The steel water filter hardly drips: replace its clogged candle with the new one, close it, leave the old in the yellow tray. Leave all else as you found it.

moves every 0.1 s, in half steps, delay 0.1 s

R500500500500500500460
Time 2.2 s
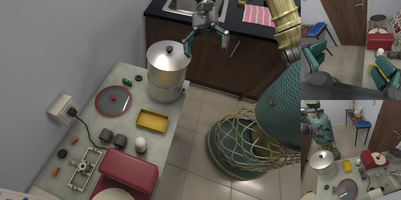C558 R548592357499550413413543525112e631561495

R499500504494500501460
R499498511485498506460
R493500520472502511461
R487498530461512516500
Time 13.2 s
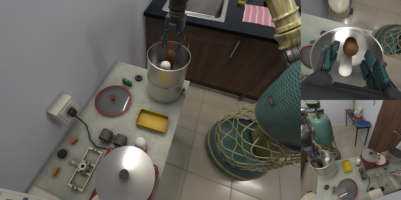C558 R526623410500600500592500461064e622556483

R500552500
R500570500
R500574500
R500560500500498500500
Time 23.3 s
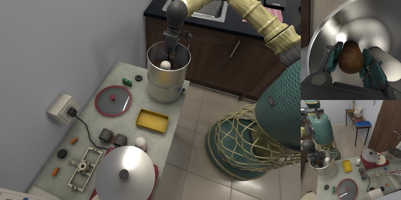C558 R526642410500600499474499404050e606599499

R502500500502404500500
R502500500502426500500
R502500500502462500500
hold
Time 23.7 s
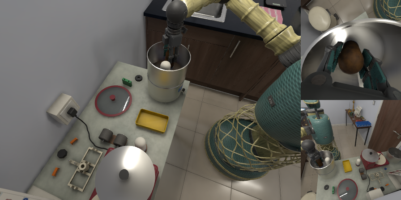C558 R526642410500600499540499408050e605602500

hold
R502500500502504500510
R502500500502512500508
R500500500502540500500e500498498
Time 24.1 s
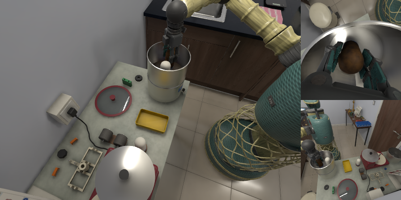C558 R526642410500600499544499410056e605602500

R500498498500572500500
R500498498500594500500
R500498500500602500500
R500500498500606500500
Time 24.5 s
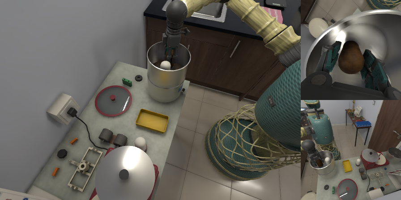C558 R526642410500600500499500400058e606600499

R500500498500608500500e503484497
R500500500502606500500
R500500500502606500500
R501498498500606502500
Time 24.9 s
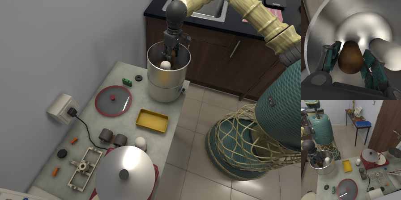C558 R525642410501600500428500430058e607596498

R501498498500606502500
R502498500500606500500e508482498
R500498500500608500500
R500500500500608500500
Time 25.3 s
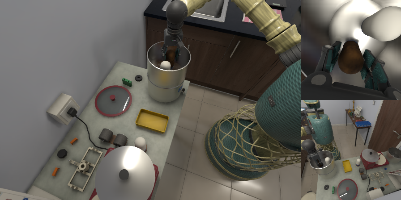C558 R526642410500600500400500502058e608591498

R501498498500606500500
R500498498500606502500e507478494
R500500500500608502500
R500500500500608500500
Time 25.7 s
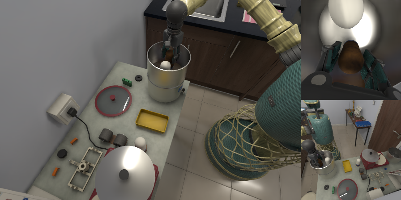C558 R526642410500600500424500566058e610586496

R502500500500606500500
R500498498500606500500
R501498498500606500500e508474490
R500498500500608500500
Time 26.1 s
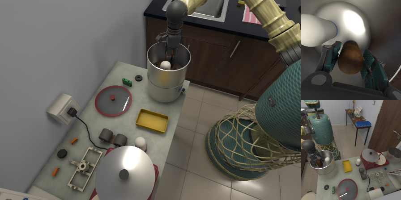C558 R526642410500600500504500600058e612579494

R500500500500604500500
R500498500500598500500
R500498498502580500460
R501500498502542500460
